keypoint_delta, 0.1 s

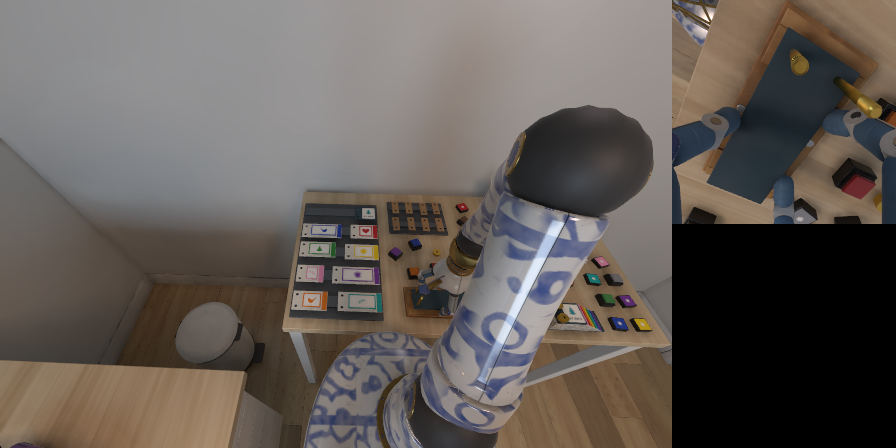R 276 702 324, 0 100 0, 4 0 100, 69, tips 0 -45 147, 36 20 146, -36 20 146. Base. Camera 742, 0 78 62, 100 0 0

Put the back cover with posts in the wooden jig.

R500502500501500515500501485t500508499i498495499m502495499 B500500500
